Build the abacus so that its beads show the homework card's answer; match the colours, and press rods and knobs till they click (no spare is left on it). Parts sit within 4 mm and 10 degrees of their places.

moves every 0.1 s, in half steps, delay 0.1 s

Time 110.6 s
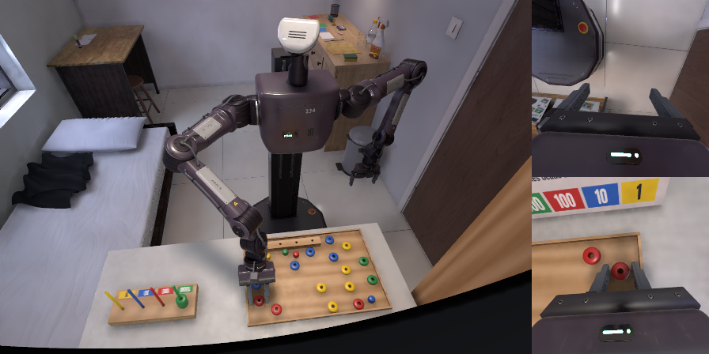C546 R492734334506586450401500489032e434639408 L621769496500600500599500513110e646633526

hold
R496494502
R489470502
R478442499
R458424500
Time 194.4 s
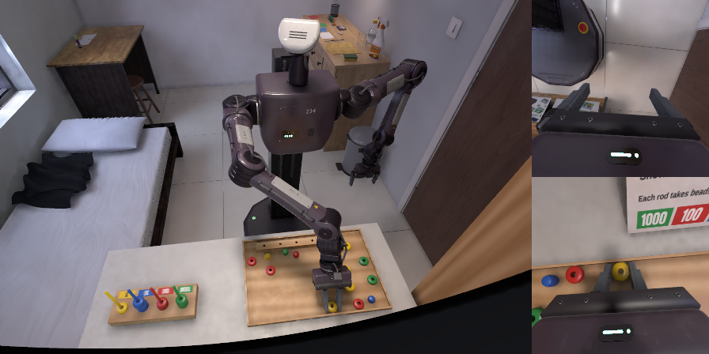C546 R549733329506581442401500489031e483646399 L621769496500600500599500512110e646633526

R452426502e451450496
R427428502e428452500
R411440500
R402452499
R398462501
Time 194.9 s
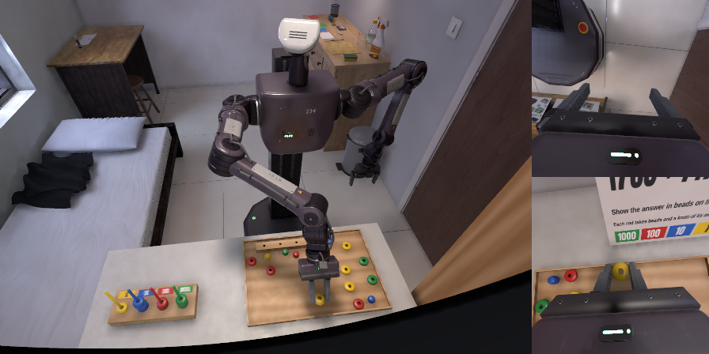C546 R535716328506581441401500489031e467634399 L621769496500600500599500512110e646633526

R396468501
R396470501
R396470501500502500500e419484533
R396470501e423486538
R394470500e428488542
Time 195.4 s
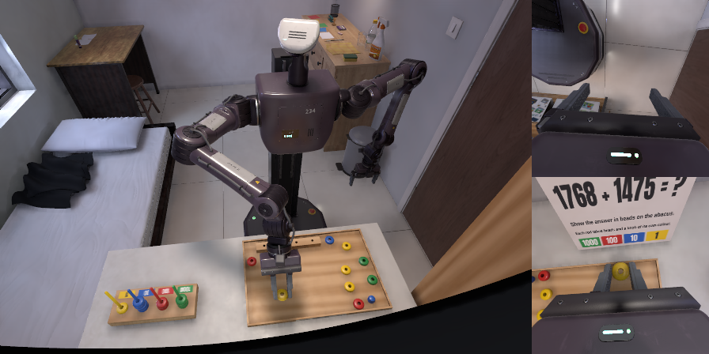C546 R504706328506581441401500490031e437627408 L621769496500600500599500513110e646633526

R396470501
R396470501
R396470501
R396470501
R397470499
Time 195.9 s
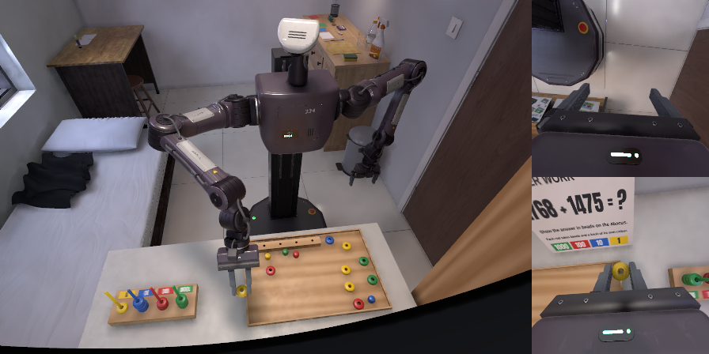C546 R478699328506581441401500490031e421627419 L620769496500600500599500512110e646633526

R397470499e459502547
R397468499e464500546
R396470501500502500500
R396470501
R397470499
